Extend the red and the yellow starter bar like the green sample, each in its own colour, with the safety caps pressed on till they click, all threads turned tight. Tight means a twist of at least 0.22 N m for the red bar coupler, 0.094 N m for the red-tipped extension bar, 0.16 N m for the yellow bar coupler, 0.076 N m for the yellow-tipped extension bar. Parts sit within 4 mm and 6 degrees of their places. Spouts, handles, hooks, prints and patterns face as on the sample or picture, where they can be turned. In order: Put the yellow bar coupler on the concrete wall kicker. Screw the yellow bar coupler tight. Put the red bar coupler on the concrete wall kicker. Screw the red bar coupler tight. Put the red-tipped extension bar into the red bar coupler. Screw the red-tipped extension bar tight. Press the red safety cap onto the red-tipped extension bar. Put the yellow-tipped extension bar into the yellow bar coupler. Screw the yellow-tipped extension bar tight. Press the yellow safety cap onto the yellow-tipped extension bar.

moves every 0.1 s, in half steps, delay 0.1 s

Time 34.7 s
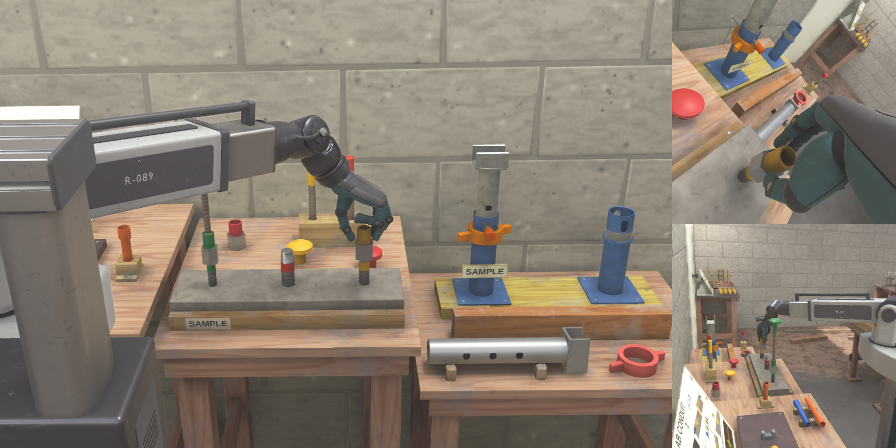C525 R506660582499600499594502533030t516525622i524570623m506570623r491531576l482531567e464607554

R502500501504394499500
R503498503504392501500m500499500
R501498504504388501500t499504500i500497500m500495500
R501498504504388501500
R501498503503398503500i500497500m500495500
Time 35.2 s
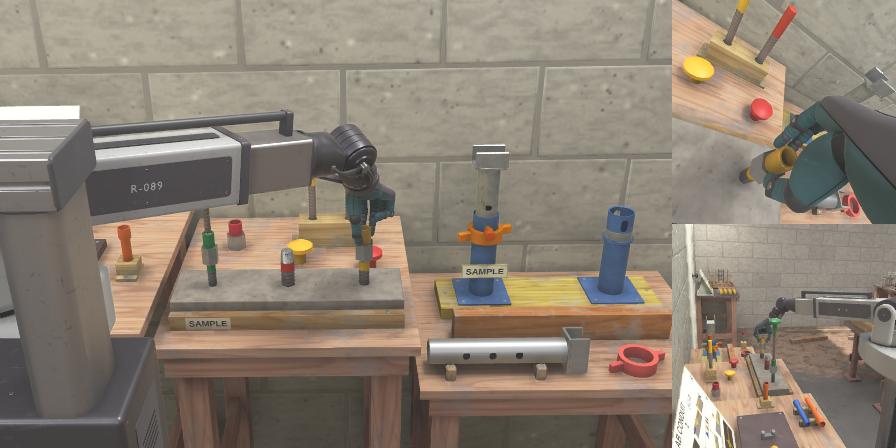C525 R506661582501600499516501599026t515527622i524569623m507568623r491531579l482532570e487608542

R501498503503412503500t500504500i500496500m500501500
R501498503503444503500m500501500
Rt501504499i500499500m500496499r500500499
R499498502t502520493i499492498m499487496r500499496l501500498
Rt504532484i498484495m499481492l501499496
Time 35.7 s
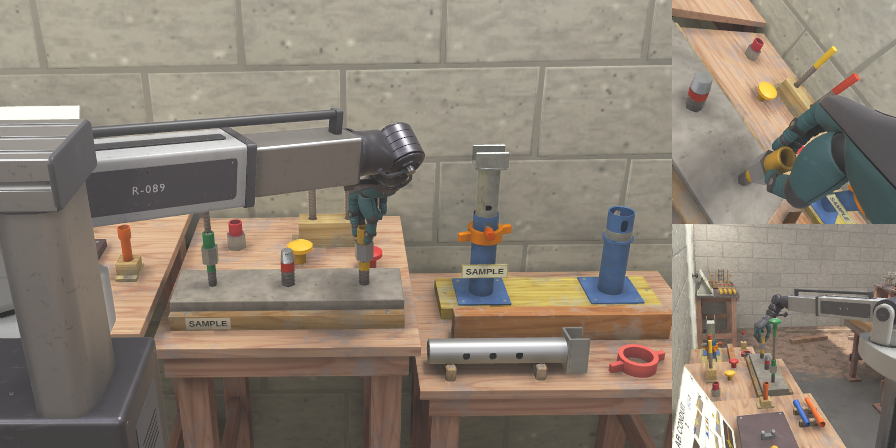C525 R506660582500600500464500593022t516529622i524565623m507567623r491531579l482532570e499608545

R499498502500504500500t503527488i498487496m499485494r500499496l502499496
R499500504498530499500t501518493i499493498m500490496r500499496l502499496
R499500504498562499500t500516493r500499496l501499496
R499500502498590499500r500499496l501499496
R499500502498606499500t501518493r500499496l501499496
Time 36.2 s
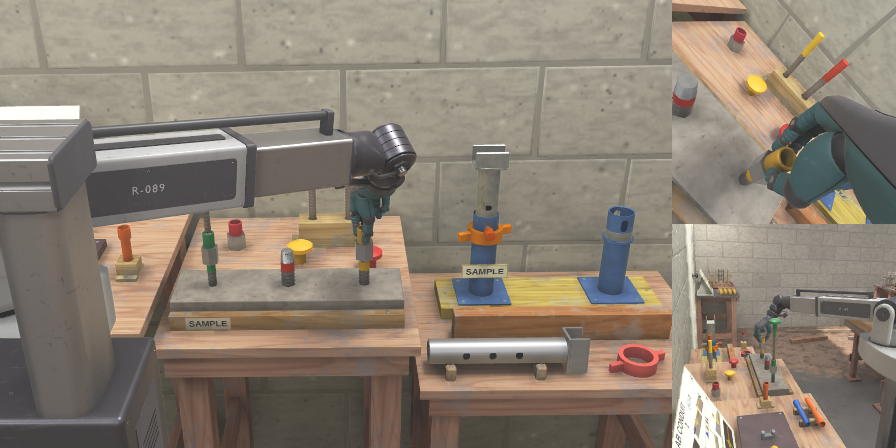C525 R506660582500600499485501599018t516531621i524563622m506565623r492530573l484531564e493608543

R499500502499610497500t501519493i498492498m499489496r500499496l501500497
R499500502499610497500t502521492i498491498m499488495r500499496l500500498
R499500502499608497500r500499496l500500498
R499500502499606496500r500499496
R500500500497606497500t501519492r500500496l500501499
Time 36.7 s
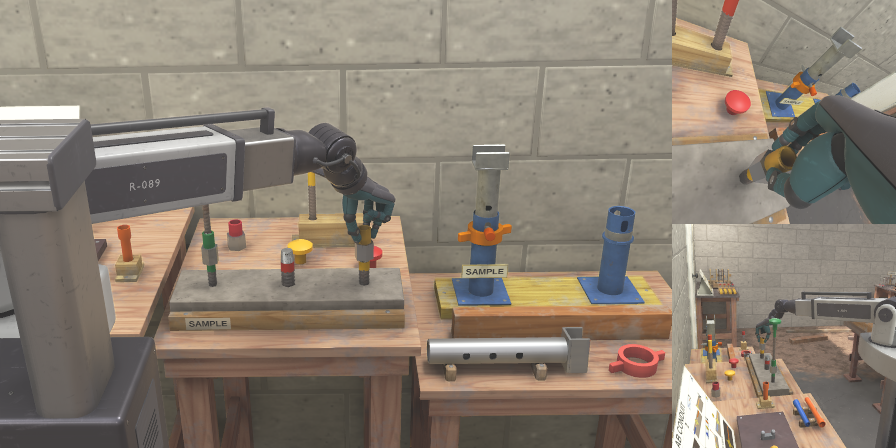C525 R506660582498600500574501568018t516532621i524564623m506565623r492528568l484530559e470607546

R500500500497610497500
R502500501497614497500t500517493i498491497m500489495l500501499
R500500500499614497500m500489496r500500497
R500498500498614499500
R500498500498614499500t500519493
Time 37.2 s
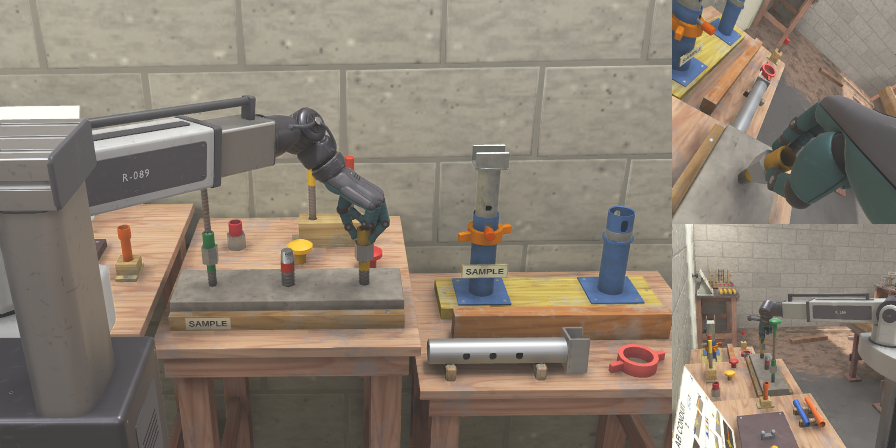C525 R506661583500600501593501465018t516531621i523564622m507565623r492528565l483531556e464608573

R500498500498614499500t500510497i499496499m500495498r500500499
R498498499498612499500t500501500i500501500m500500499r500500501
R498498499497604501500t500500499m500501500
R498498499497592501500t500500499i500501500m500501500
R500498500499544502500t500500499i500501500m500501500
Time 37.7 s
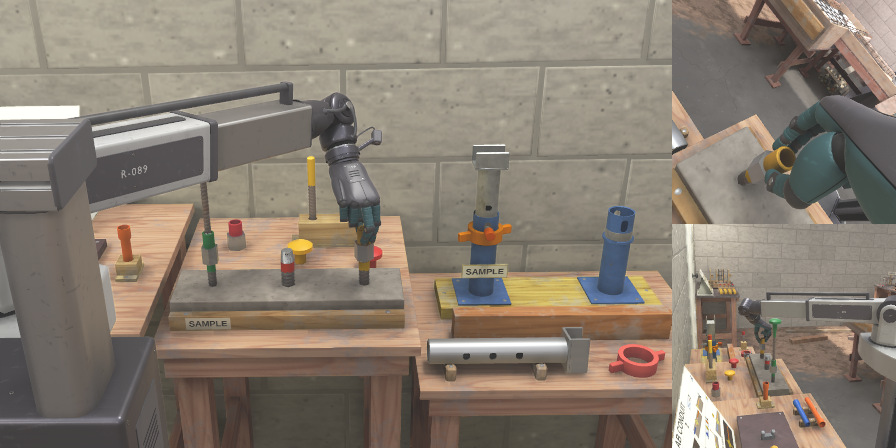C525 R506661583501600501529500404021t516529622i523565622m507566622r492528565l483531556e478608589

R500500500499476502500t501500500i500502500m500502500
R498500499501424503500t501498500i500503500m500503500
R497500501502398501500i500502500
R497500501500388500500i500499500
R497500501500384500500t499499500m500501500r500500501l500500502
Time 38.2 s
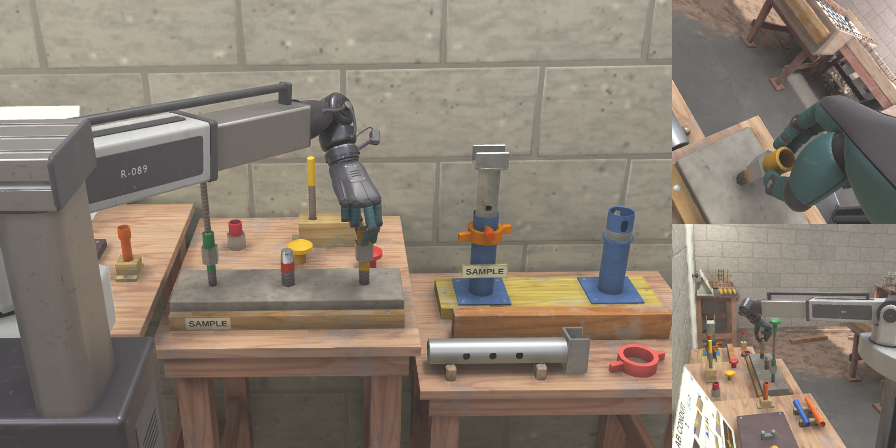C525 R506661582499600501551501414027t516527621i524568622m507568623r492528566l483531556e474608585

R499500502502384501500t499499500i500501500m500501500r500500503l499501505
R500500500503384499500i500503501r499502507l499500506
R498500499503384499500t499499501l500500509
R497500501503384499500r500502506l500500505
R499500502503388499500r500501504
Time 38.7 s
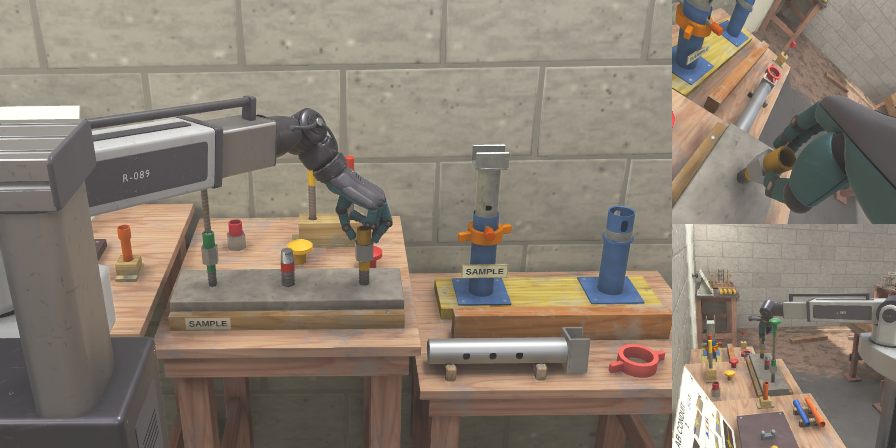C525 R506661582499600499600501500029t516525621i524569623m507570623r491529572l482531563e463608561

R500498500504392499500r500501503l500501502
R500498500504394501500m499501500r500501503l500501505
R502498501504392499500l500501505
R501498503504390499500t500504500i500496500m500497500
R501498503504388501500t500506500i500494500m500496500
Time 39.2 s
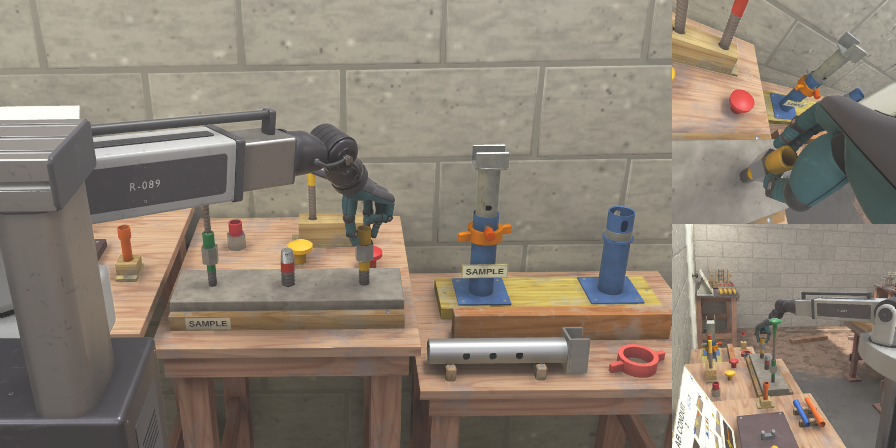C525 R506661582500600499546501589030t515525622i524570623m506570623r492531578l482532569e479608542

R501498503504390501500i500494500m500496500
R501498503504402501500t500504500m500495500
R501498503502436501500t500508497i499495499m500497499r500500499
R501500503500502500500t501519493i499490498m500493497r500499496l501499497
R499500502500562500500t501523490i498488497m500491496l501499496
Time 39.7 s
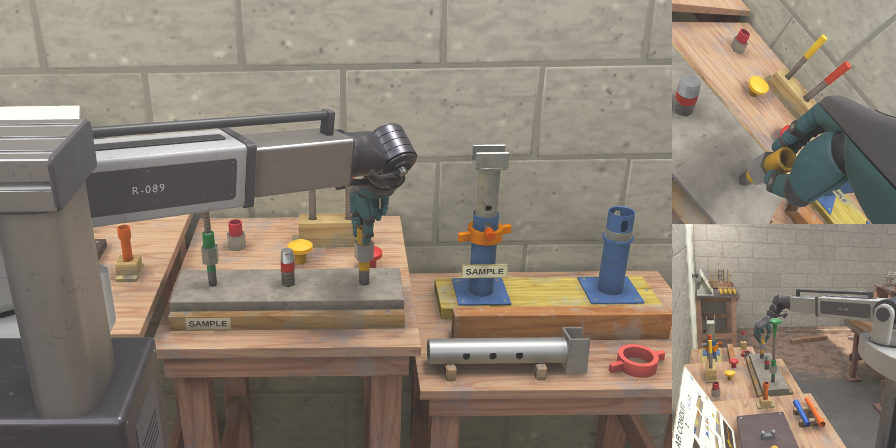C525 R506660582500600499473501596020t516529623i524564623m506565623r492531578l482532570e496608544

R499500502500596500500t501520492i499490497m500492497r500499496l502499496
R499500502500608500500t501519493i498489497r500499496l502499496
R499500502499610497500t502518493m499492497r500499496l501499496
R499500502499608497500t502517494i498490498r500499496l501499496
R499500502499606497500r500499496l501499496
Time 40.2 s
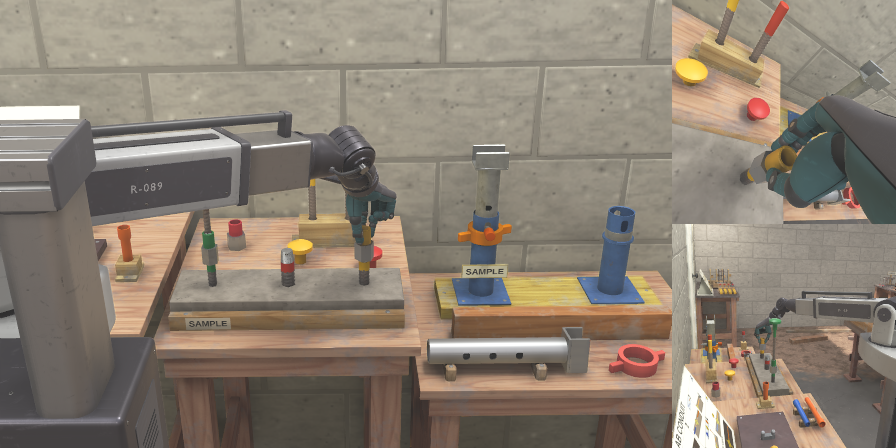C525 R506661582498600500550501587018t515532622i524563623m506565622r492530573l484531564e477608542

R499500502497604497500r500499496
R502500501497608497500t501515495r500499496l500500498
R502500501497612497500t500514495i498491498m500493498r500499496
R500498500497614497500t500513495i499492498m500495498r500499496l500501499
R500498500499614497500t499512496m500496499r500500496l500501499
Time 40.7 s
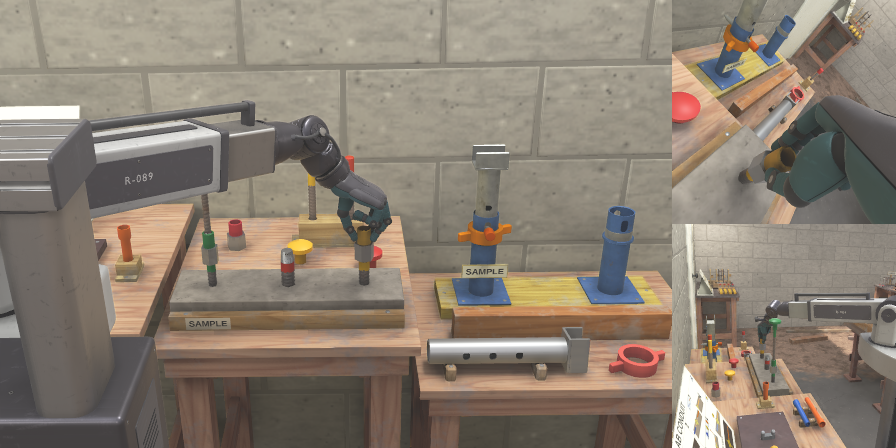C525 R506661583499600501600501508018t516531622i524563623m506564622r492528568l484530559e462608559

R500498500499614497500t499511497i499493499l500501499
R500498500498614499500t499508497i499495499m500497499r500500498
R500498500497614501500t500503499i499499500m500499500r500500501
R498498499497610501500t501500500i500501500m500501500l500499501
R498498499497600501500
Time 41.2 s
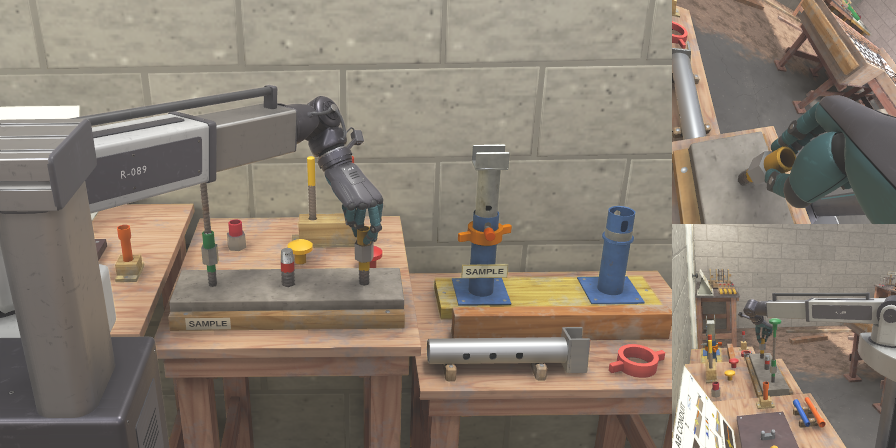C525 R507661583500600501548501412020t516529622i524563623m506565623r492528566l483531557e476609588

R498498499497578501500t500500499i500502500m500501500
R500500500499516502500m500502500
R500500500500452500500t500498499i500504500m500504500
R497500501500412500500t500497500i500504500
R497500501500394500500t500496500m500502500
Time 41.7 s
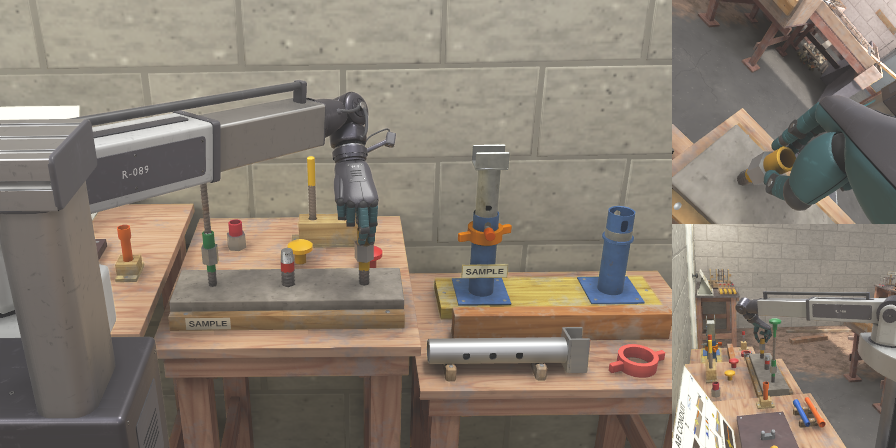C525 R506661583500600501524501403024t516528622i524566623m506568623r492528567l483530558e480609590

R497500501500386500500t500498500i500503499r500500503l500500502
R500498500500384500500t499499500r499501505l500501508
R500498500502384501500i499501500m500501500r499501505l500501507
R499500502503384499500r499502506l500501506
R497500501503384499500r500502505
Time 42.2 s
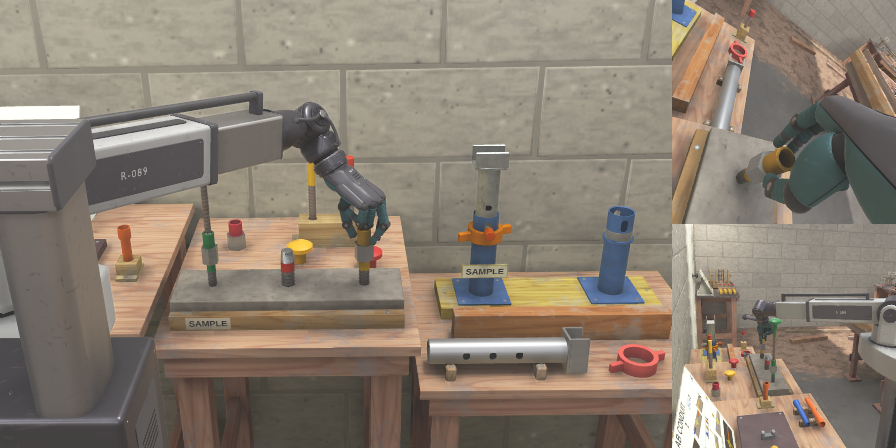C525 R506661582498600500595501467031t516524622i524571623m506570623r492529572l483530563e464608570

R497500501503384499500r500502504l500501502
R499500502504388499500r500501503l500501502
R502498501504394499500l500502505
R502498501504394499500
R502498501503392499500i500497500
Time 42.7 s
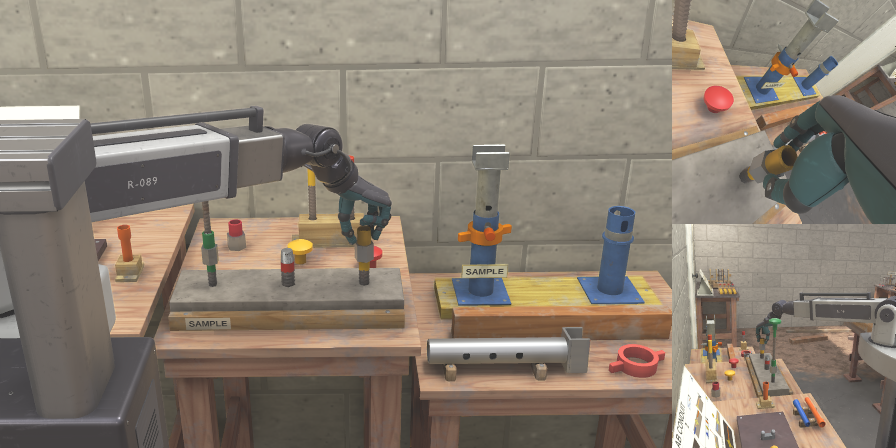C525 R506661582499600499572501570031t515524622i523570623m506570623r491531578l483532569e472608544

R501498503502390501500t500504500i500494500m500496500
R501498503504388501500i500493499l500500501
R501498503504394501500t500504500m500496500
R501498503504406501500t500504500i500498500m500496500
R501500503501438503500i500501500
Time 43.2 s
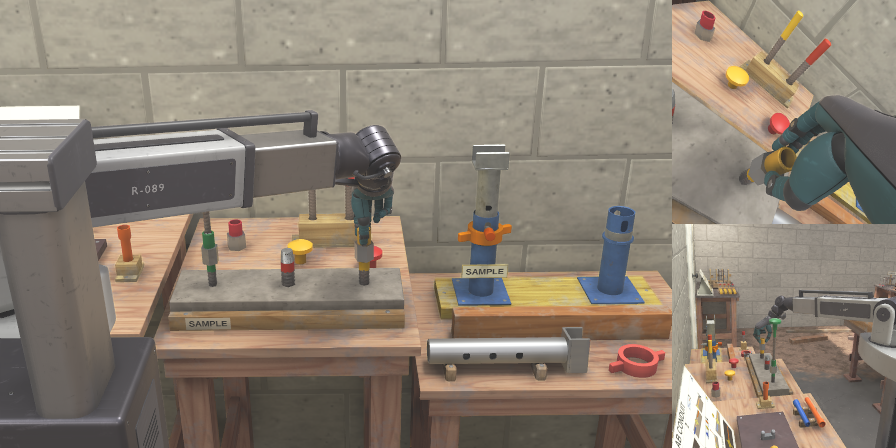C525 R506661582500600499491501600023t515528622i524565623m506567623r491531579l482532570e491608543

R502500501501472503500t500509497i499497499m500496498r500500498
R499500502500494500500t501524490i498488496m500489495r500499496l501499497
R499500502t503532484i498483494m499484492l501499496
Rt502528487i498485496m499486494r500499496l502499496
R499498502500524500500t502528487i498485496m499485494r500499496l502499496
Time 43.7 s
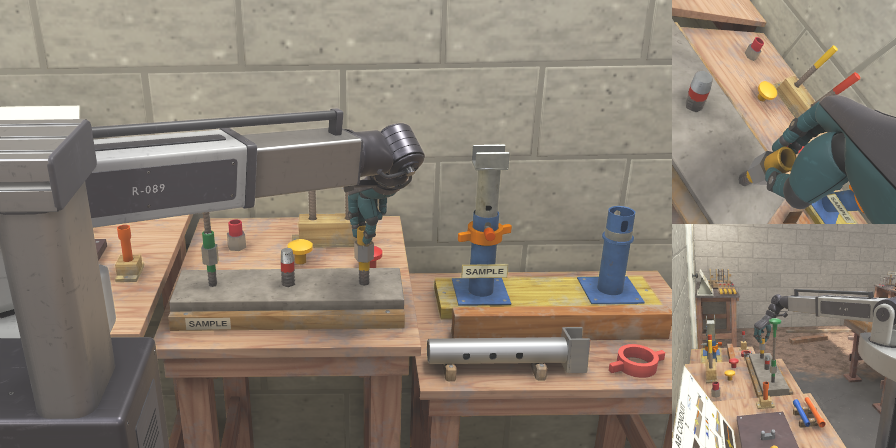C525 R506661582500600500464500593017t516531621i523563622m506564622r492531576l483531568e499608545

R499500504500556500500t502527488r500499496l501499496
R499500504498586499500t501525489i498486496m500487495r500499496l501499496
R499500502498604499500t501522491i498489497m501489496r500499496l501499496
R499502502499610497500t500518493i499491498m501492497r500499496
R499502502499608497500t500514495i499493498m501493497r500499496l500500498
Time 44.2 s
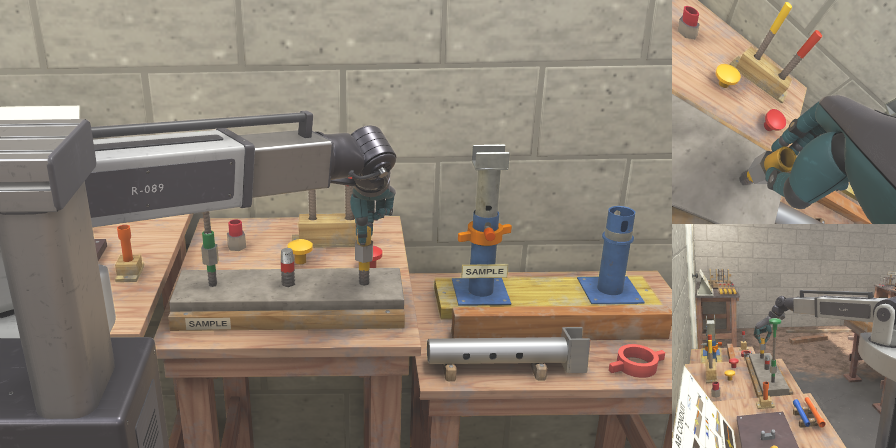C525 R506661582499600499520501598017t516531621i524563623m505564622r492529571l484530561e484608542

R499502502499606497500t499510497i499494499m500494498r500499496
R499502502499604497500t499509497i499495499r500499496l500501499
R500500500497606497500t500511496i499493498m499492497r500500496l500501499
R500502500496610499500t501513496l500501499
R502500501496614499500t501514495i498492498m499491496l500501499
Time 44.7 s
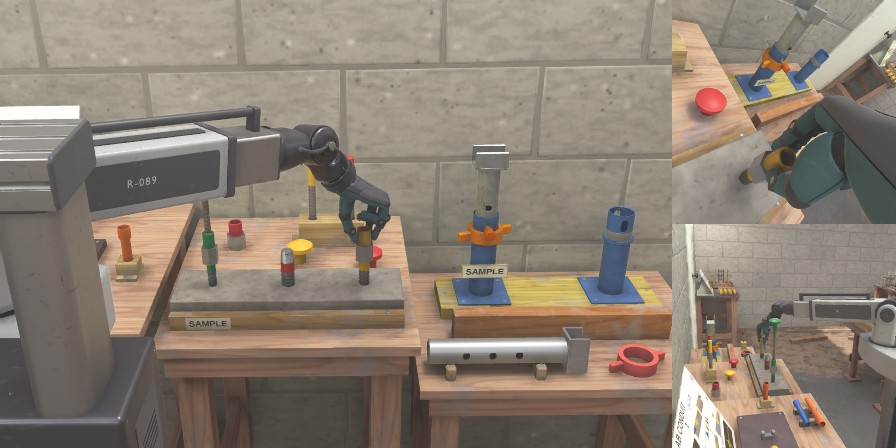C525 R506661583499600501592501539019t515531621i524564623m506565623r492528567l483530558e465608551

R500500500496614499500t501517494i498490498m500489496r500501497
R500500500497614497500t501520492i498489497m500489496
R500500500498614499500t501521492
R500500500498614499500t500512496i499494499m499494498r500500499
R498498499497614501500t500501500i499500500m499500500r500500501
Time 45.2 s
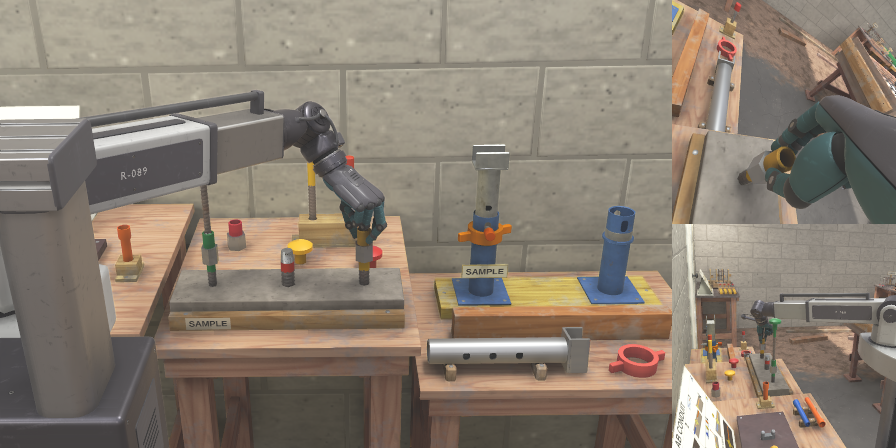C525 R506661583500600501574501433018t516531621i524563623m506564622r492529564l483531556e469609582

R498498499497606501500t500499500i500501500m500501500
R498500499497594501500i500501500m500501500
R497500501497556501500i500502500m500501500
R499500502499490502500t500500499m500502500
R500500500502432501500t500497500i500504500m500504500
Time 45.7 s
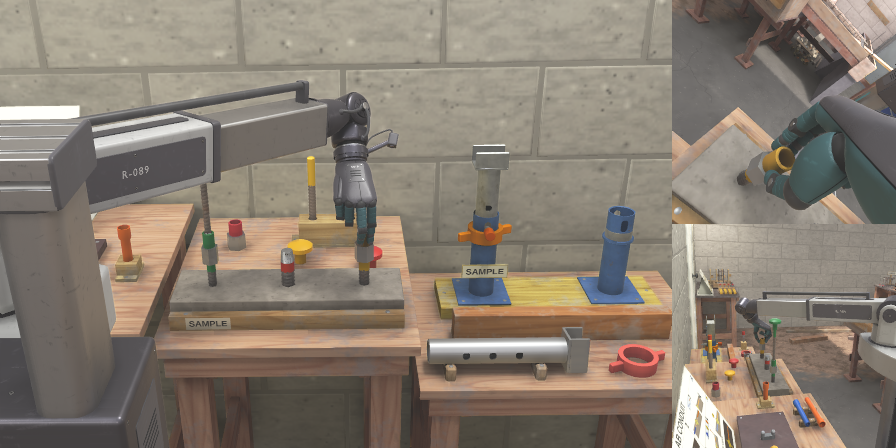C525 R506661583500600500509500400022t516528622i525565623m506565622r492529565l483531557e484609592

R498500499500402500500t500497500i500503500m500503500
R498500499500390500500
R499500502500384500500i500502500r500500502l500500502
R499498502502384501500m500501500r499501507l500500508
R499498502503384499500t499499500i499501500l500500506
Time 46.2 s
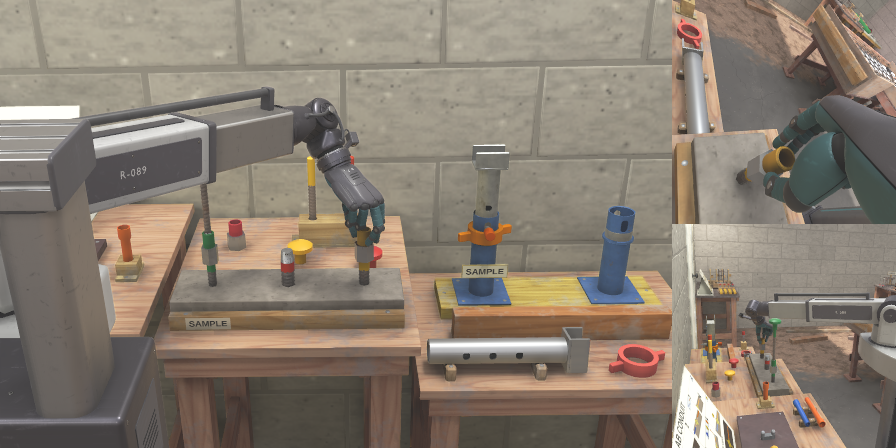C525 R506661582499600500579501438028t516526622i524569623m506569623r492529566l483531557e467609578

R499500502503384499500m500501500r499501504l499501508
R498500499503384499500r500501503
R500500500503386499500r500501503
R500498500503390499500r500501503l500501502
R501498503504394499500m500501500r500501503l500501502
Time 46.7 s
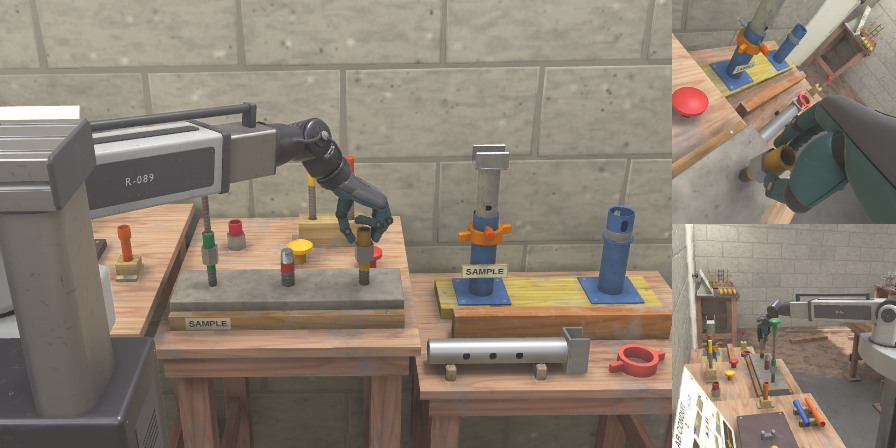C525 R506661582498600499593502537030t515525622i523570623m506570623r492530574l482532566e465608553

R501498503504394499500l500501502
R502498501504390499500t500501500i500497500m500499500r500500502l500500504
R502498501504388501500t500504500i500494500m500496500
R501498503504388501500i500494500
R501498503502398501500t500504500m500496500
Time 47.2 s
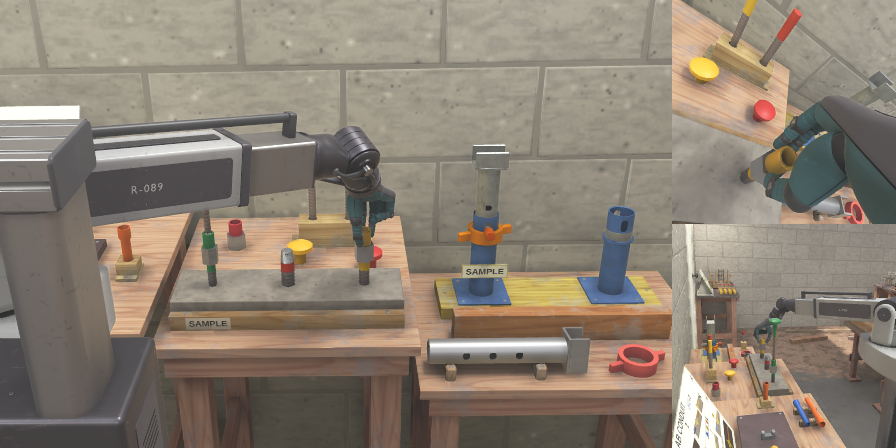C525 R506661582500600499522501598027t515526622i523567623m506569623r491531578l482532570e483608542

R501498503502426501500t500503500m500496500
R501500503502490501500t500501500m500499500
R499500502500552500500t501513496i499491498m500495498r500500497l501500498
R497500501498590499500t502525490i498485496m500489495r500499496l502499496
R499502502498606499500t503528488i498483496m500486494r500499496
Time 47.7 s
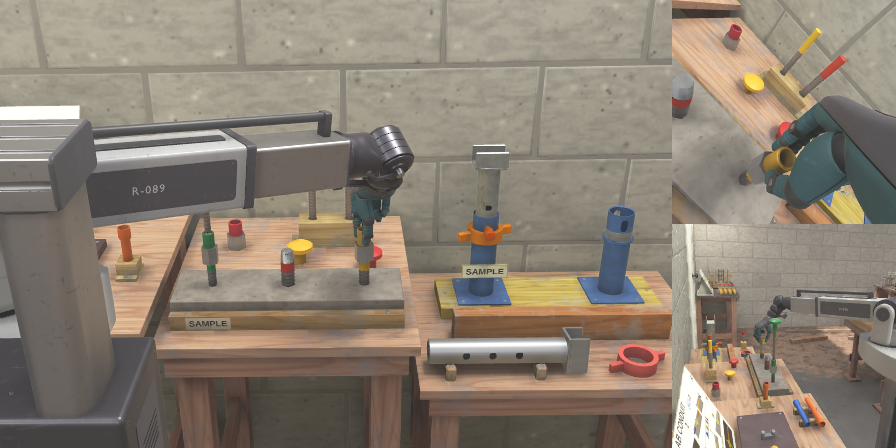C525 R506661582500600499489500599020t515529622i524564623m506565623r491531578l482532570e492608543

R499500502501610498500t503524490i498485496m500487495r500499496l502499496
R499500502499610497500r500499496l502499496
R500500500499608497500t504520492i497488496m499490496r500499496
R500500500499606496500t503515495i498491498m499493498r500499496l501499496
R500500500498606495500t503512496i498492498m499494498r500499496l501499496
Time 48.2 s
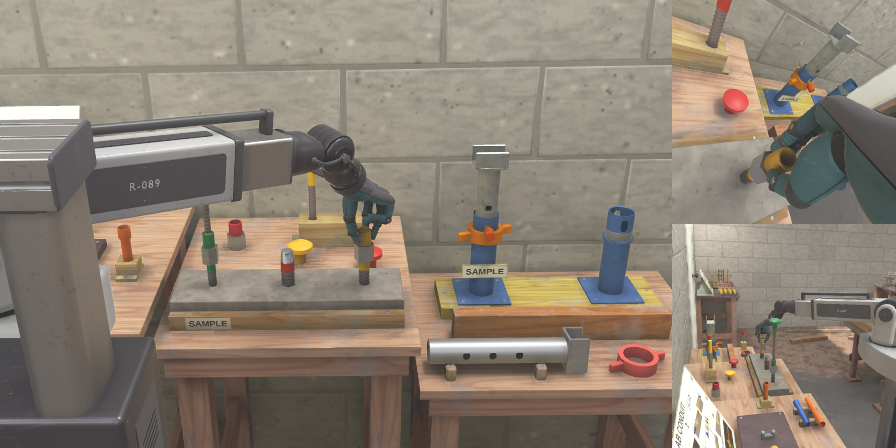C525 R506661583498600500576502565017t514531621i525562623m507564622r492530573l484530564e470608546

R500500500497610497500t502510497i498492498m500495498r500499496
R500500500497614497500t501509497i498493498r500499496l500500498
R500500500497614497500t501508497r500499496
R499500502496614499500t500510497i498492498m500496499r500500496l500501499
R499498502498614499500t500511497
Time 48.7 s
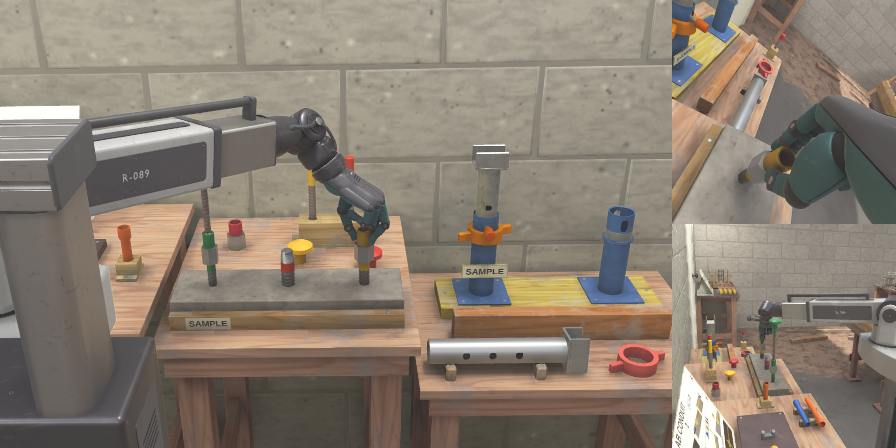C525 R506661583500600501596501471019t517530621i524563623m506564622r492528568l483530559e463608568

R499498502498614499500t500505499i499497500m500498500r500500499
R498498499498612499500t501500500i500501500m500500499r500500502l500499501
R498498499497602501500t500499500m500501500
R499498502497588501500i500501500r500500501
R499500502497556501500t500499500i500501500m500502500
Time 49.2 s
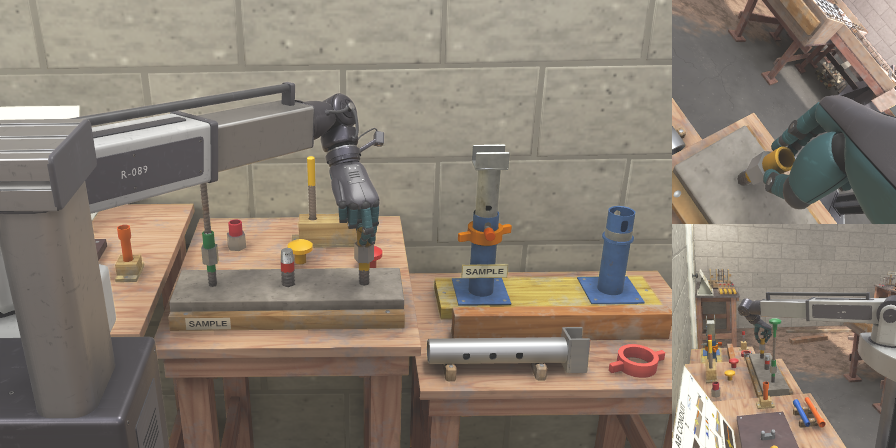C525 R506661582501600501526501403021t517528622i524564623m506565622r492528568l483529558e479609589

R500500500499522502500t500498500i500503500m500503500
Rt500496500i500506500m500504500
R499500502500500500500i500504500m500502500
Rt500499500m500501500r500500502l500501502
R499500502i500501500m500501500r499502505l500501505
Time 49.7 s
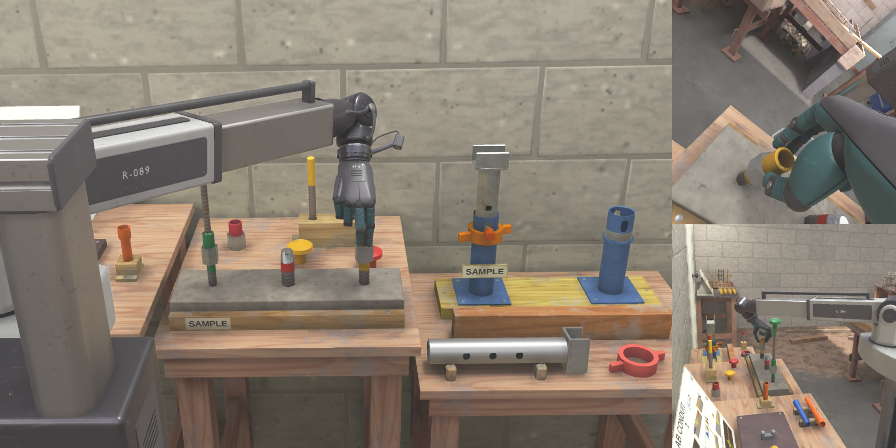C525 R506661582500600500500500400030t516525622i524570623m507569622r492528568l483529559e486609592

R499500502500500500500t499500500r499502506l500502509
hold
R499500502500478500500r500501503
R499500502500448500500r500501503
R498498499500424500500l500501503
